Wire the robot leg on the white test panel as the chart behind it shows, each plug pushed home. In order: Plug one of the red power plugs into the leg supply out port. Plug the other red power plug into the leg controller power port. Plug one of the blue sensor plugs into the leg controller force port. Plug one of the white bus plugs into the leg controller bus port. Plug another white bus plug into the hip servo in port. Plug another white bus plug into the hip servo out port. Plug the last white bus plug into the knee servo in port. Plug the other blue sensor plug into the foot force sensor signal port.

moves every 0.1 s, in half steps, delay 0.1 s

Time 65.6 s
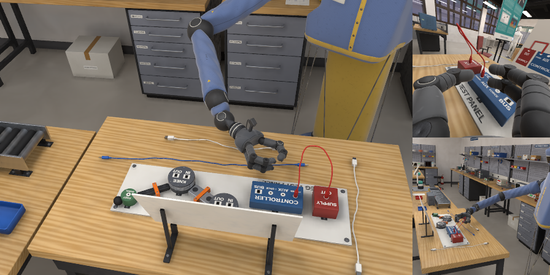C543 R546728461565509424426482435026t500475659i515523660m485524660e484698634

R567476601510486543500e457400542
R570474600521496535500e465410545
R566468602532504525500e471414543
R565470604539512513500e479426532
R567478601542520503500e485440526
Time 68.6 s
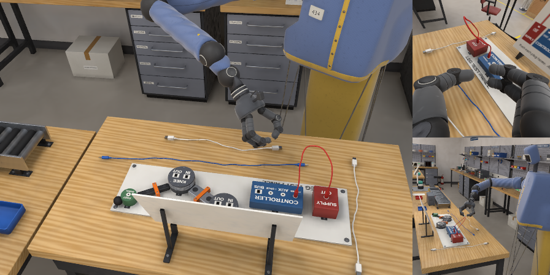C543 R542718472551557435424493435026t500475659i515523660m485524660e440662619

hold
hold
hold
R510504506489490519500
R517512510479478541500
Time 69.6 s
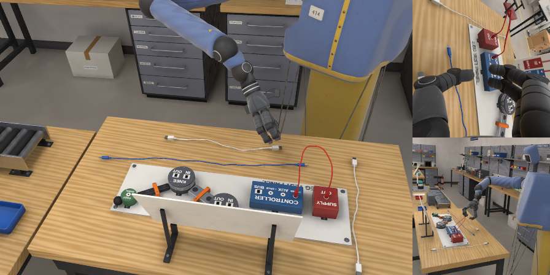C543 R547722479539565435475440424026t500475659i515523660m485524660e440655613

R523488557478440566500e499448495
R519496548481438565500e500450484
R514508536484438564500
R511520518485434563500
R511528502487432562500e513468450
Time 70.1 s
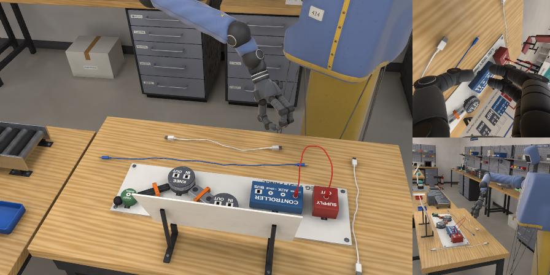C543 R552722492531574441556435448026t500475659i515523660m485524660e440642609

R512536486488432560500e519466430
R515538474491432560500
R517542466495430557500
R519538463499428555500
R523534465503428550500e548462396
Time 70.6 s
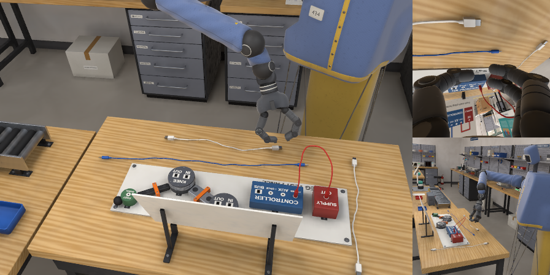C543 R555735485522586453598483514026t500475659i515523660m485524660e449633583

R524532470507428548500e556450394
R522526478510428543500e560450403
R519522488514426540500e562454411
R517518494518424533500e566454418
R517518494521424528500
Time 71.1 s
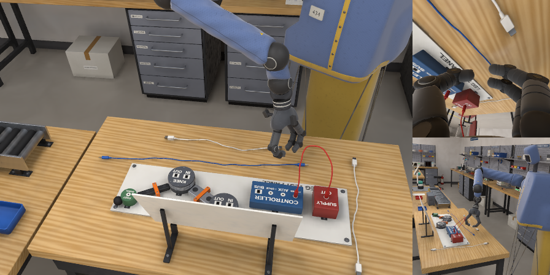C543 R559742480513595472570511570026t500475659i515523660m485524660e463623561

R516520496524424523500
R519522495527428518500
R523528497521448512500
R524532498510470506500e545504454
R516520500503488502500e523506476
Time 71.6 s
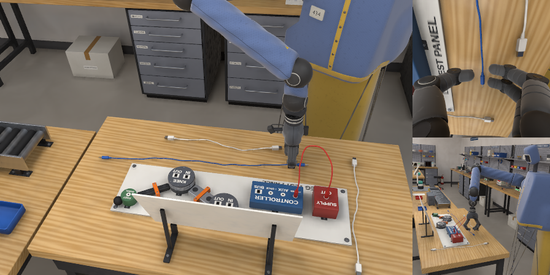C543 R564750480506600498515501599026t500475659i515523660m485524660e481615540

R506506501e507506492
Re501506498
hold
hold
R507500500
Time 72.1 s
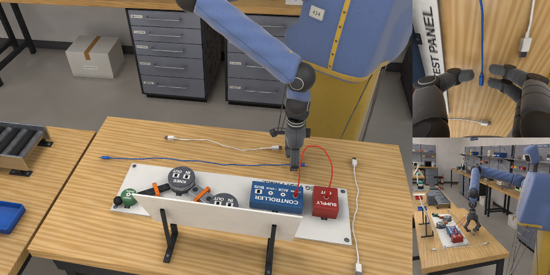C543 R565752480505600499512500599026t500475659i515523660m485524660e484616537

R509504501500498500500
R511506502
R511506502
R510504499
R510506499500498500500
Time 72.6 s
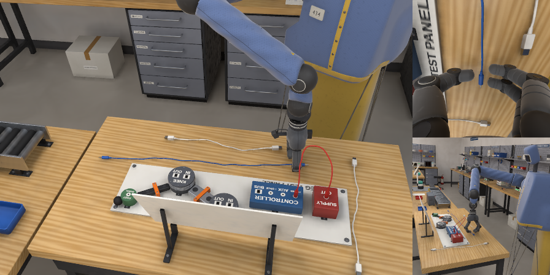C543 R567754480505600499511500599026t500475659i515523660m485524660e485617536

R511506502
R511506502
R509506501
R509506501501498503500
R510506499
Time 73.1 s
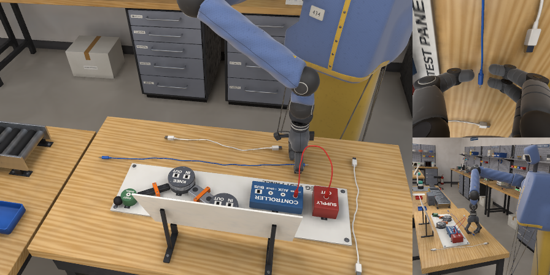C543 R569756480505600500510500600026t500475659i515523660m485524660e487619534

R510506499500500500500
R509508501
R509508501
R509506501
R509506501
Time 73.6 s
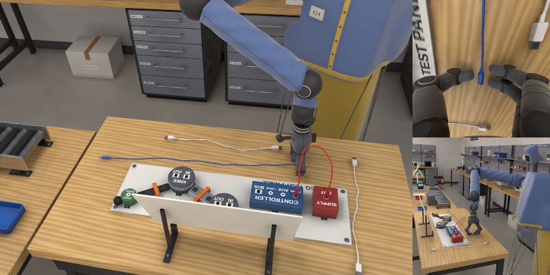C543 R571758480505600500510500600026t500475659i515523660m485524660e488621533

R500498500
hold
hold
Ri500501500
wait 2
Rt500506500i500496501m500495500
Rt500505500
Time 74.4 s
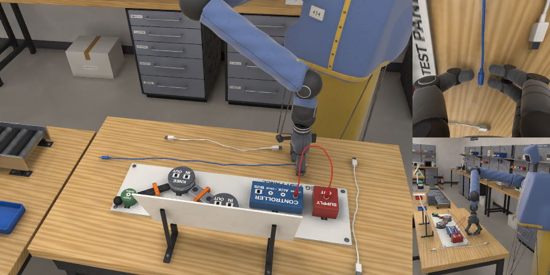C543 R571758480505600500510500600026t500475659i515523660m485524660e488621533

Rt500505500i500495500m500495500
Rt500503500i500495500m500495500
Rt500503500i500495500m500495500
Rt500503500i500495500m500495500
Rt500503500i500495500m500495500
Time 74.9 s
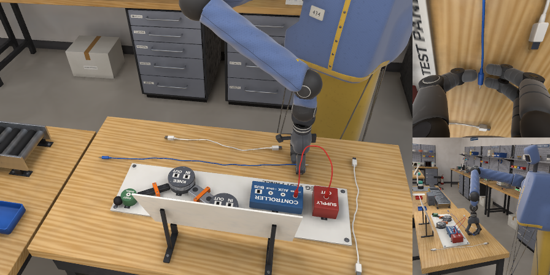C543 R571758480505600500510500600011t500482659i515516660m485516660e487621533

Rt500504500i500495500m500495500
R503500499t500504500i500495500m500495500
Rt500499499i500495500m500500499
Rt500503498i500497499m500496498
Rt500510494i500492496m500491495
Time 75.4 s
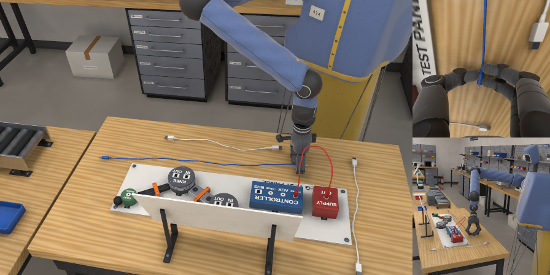C543 R571758480505600500510500600005t500484659i515511661m485512661e487621533

Rt500517490i500488493m500486493
Rt500517490i500488493m500486493
R503502502t500514492i500489494m500488494
hold
R502500501
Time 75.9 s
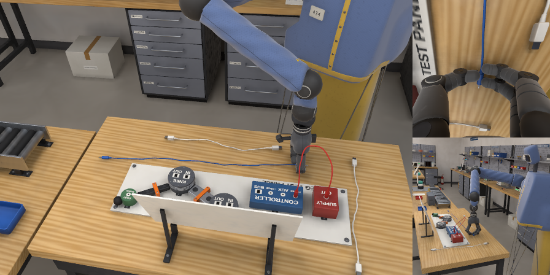C543 R571758480505600500510500600002t500486658i515510660m485511660e487621533

Rt500514491i500488493m500487493
hold
Rt500515491m500486493
hold
Rt500516490i500487492m500486492
hold
Rt500517489i500486492m500485492
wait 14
R495468493496508500500
R488438484490518497500
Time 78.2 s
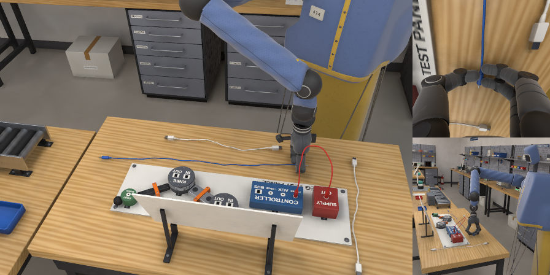C543 R571757479505600499511500599001t500486658i515509660m485511660e487621533

R487436486478536490500
R490452494470554485500
R487460502469562478500e416526586
R484458504469564470500e410534601
R480458511472562465500e408548613
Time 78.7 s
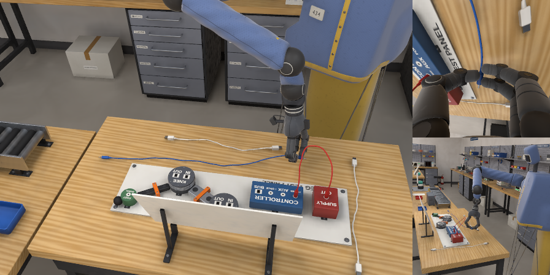C543 R566743477513595472554517583001t500486659i515509660m485510660e472620549

R476458518476560461500e412550620
R470458524481558457500e418540631
R470456529486554453500e425544639
R468456532488548452500e430560646
R463458536491546451500e436564655
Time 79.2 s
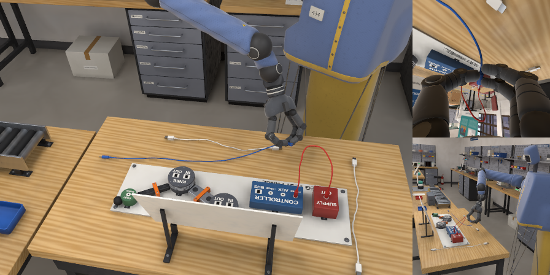C543 R558731482524580445592498538001t500486659i515509660m485510660e451629580

R460456537494546446500e447562661
R458454533497548441500e458560662
R455446523500550436500e469552655
R458442508502548432500e482542635
R466446494506546430500
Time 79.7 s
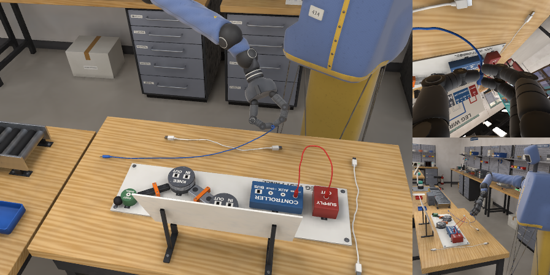C543 R546717490534563430585448495001t500486659i515509660m485510660e439642619

R472450481507546428500
R478456469510544427500
R483466458511542425500
R489480447512538424500e501550514
R491494439513536422500e505556496
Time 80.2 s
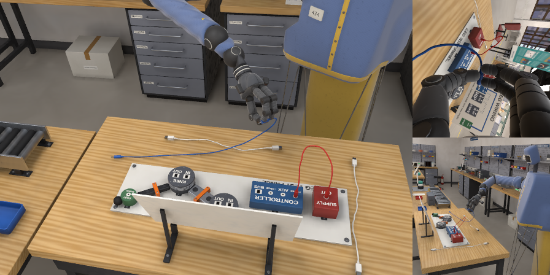C543 R539705482538545419524411462001t500486659i515509660m485511660e438652636

R495512428514530420500e509574480
R498534416514526420500e513590466
R496550406515520418500e520598454
R496560403515512418500
R496564410517502422500
